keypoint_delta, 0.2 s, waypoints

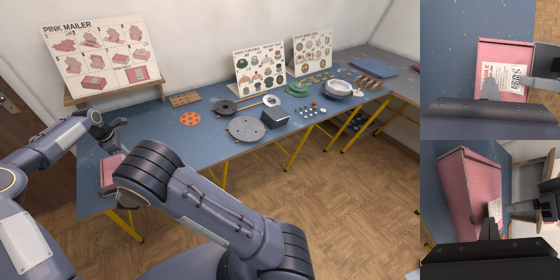R -327 646 414, -35 50 80, -20 -87 45, 0. L -370 628 489, 24 97 10, 40 -1 -92, 0. Base. Head -20 48. Camera 741, 0 74 67, 100 0 0

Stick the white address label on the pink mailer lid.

R501505499499500500499500500 L505517502503500496499500504 B500500500 E501500
